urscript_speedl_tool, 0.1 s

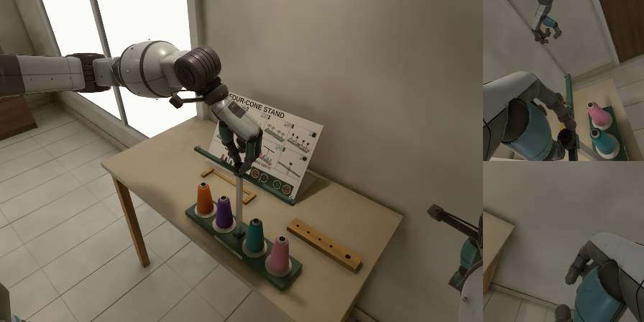R 457 547 344, 0 100 -1, 79 1 61, 20, tips 24 30 133, 25 87 135, 9 54 93. L 2 479 611, 0 100 1, -91 0 40, 0, tips 6 -45 153, 39 -74 155, 9 -55 87. Base. Camera 789, 1 61 79, 100 -1 0

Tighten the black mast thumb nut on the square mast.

speedl(in_tool([0.000, 0.000, 0.000, 0.00, 0.00, 0.00]), a=5) # right
rq_move(211) # right
set_thumb([0.000, 0.000, 0.000]) # right
set_index([0.000, 0.000, 0.000]) # right
set_middle([0.000, 0.000, 0.000]) # right
speedl(in_tool([0.000, 0.004, 0.005, 0.00, 0.00, 0.00]), a=5) # left
rq_move(250) # left
set_thumb([0.003, 0.020, 0.001]) # left
set_index([-0.002, -0.009, 0.001]) # left
set_middle([0.000, 0.000, 0.000]) # left
set_base([0.000, 0.000, 0.00])
